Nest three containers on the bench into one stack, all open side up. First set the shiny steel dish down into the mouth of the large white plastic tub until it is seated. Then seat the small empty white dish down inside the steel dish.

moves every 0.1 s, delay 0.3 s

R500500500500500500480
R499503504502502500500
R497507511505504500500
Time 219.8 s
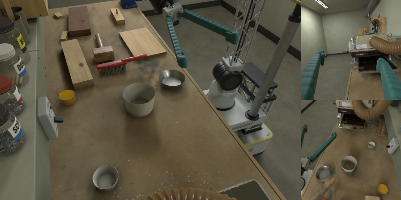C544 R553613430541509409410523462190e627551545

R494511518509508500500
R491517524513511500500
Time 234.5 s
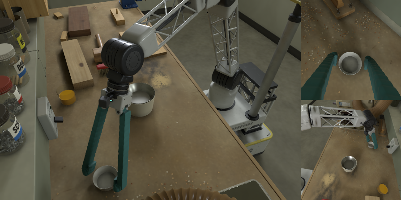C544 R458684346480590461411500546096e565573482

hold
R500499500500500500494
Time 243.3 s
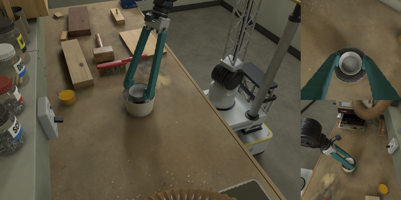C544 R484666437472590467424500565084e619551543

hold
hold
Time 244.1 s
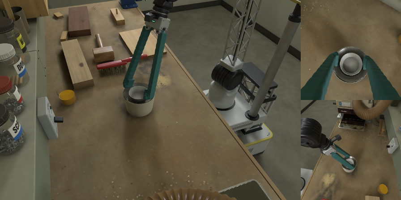C544 R484666437472590467424500565091e619551543

R517457521500500500540
R519461523500500500540
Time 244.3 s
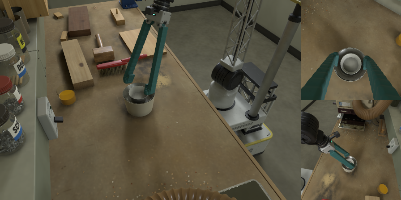C544 R486658439472590467424500565094e621551544

R518467521500500500540
R515475518500500500540
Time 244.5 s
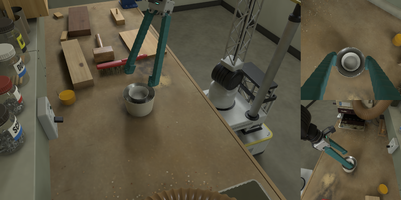C544 R489649442472590467424500565110e625551547

R508487510501500499540
R503495503501500499540
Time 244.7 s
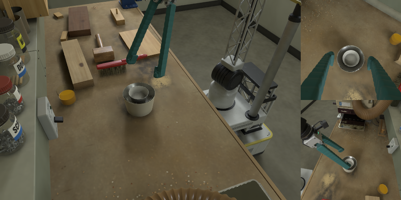C544 R493641447471590466424500565128e630551550

R500501499501500499539
hold
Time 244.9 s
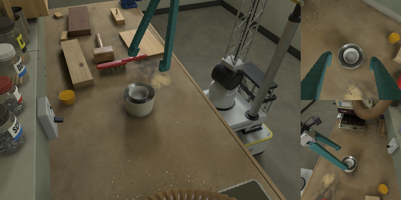C544 R495636451471589466424500565146e635552553

hold
hold
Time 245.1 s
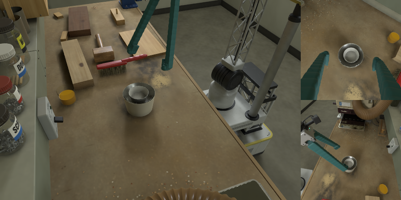C544 R495636451472590467424500565160e635552553

hold
hold
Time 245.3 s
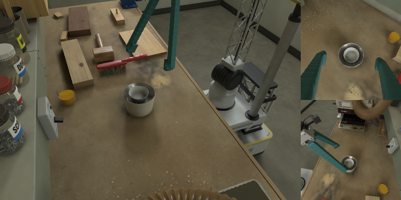C544 R496636451472590467424500565182e635552553

hold
hold
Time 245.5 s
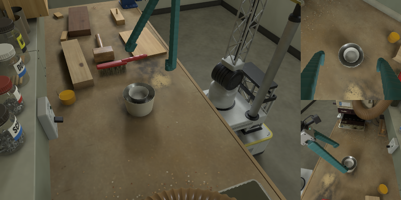C544 R496636451472590467424500565190e635552553

hold
hold
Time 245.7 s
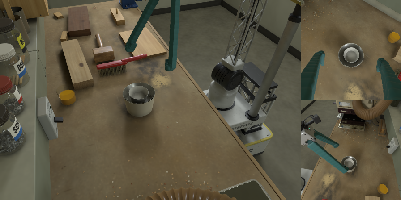C544 R496636451472590467424500565190e635552553

hold
hold
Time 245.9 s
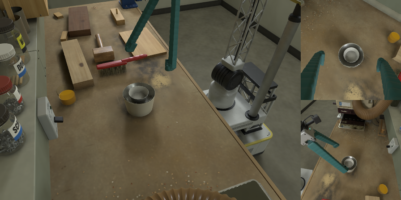C544 R496636451472590467424500565190e635552553

hold
hold
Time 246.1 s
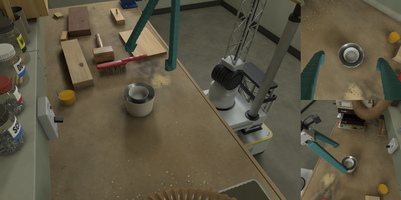C544 R496636451472590467424500565190e635552553

done
